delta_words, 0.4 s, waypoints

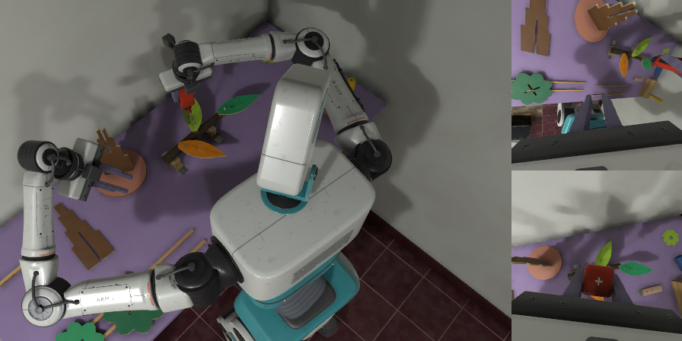R -186 1165 907, -15 94 31, 89 0 45, 42. L -306 1110 589, 46 86 23, 30 -39 87, 24. Base. Camera 1422, 1 87 49, 100 -2 0

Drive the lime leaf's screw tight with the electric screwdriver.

R right 7 down 10 away 30 tipaway 0 close 10 L right 0 tipaway 0 B500500500
